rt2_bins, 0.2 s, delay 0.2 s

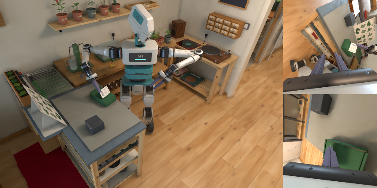R 288 -379 145, 41 44 -80, -55 -58 -60, 0. L 299 109 191, 7 -69 -72, 7 -72 69, 40. Base. Camera 1751 -194 1307, -77 11 -63, 10 99 5

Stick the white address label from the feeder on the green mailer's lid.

0 124 124 117 111 144 127 255 128 128 128 128 128 128 175 128 128 128
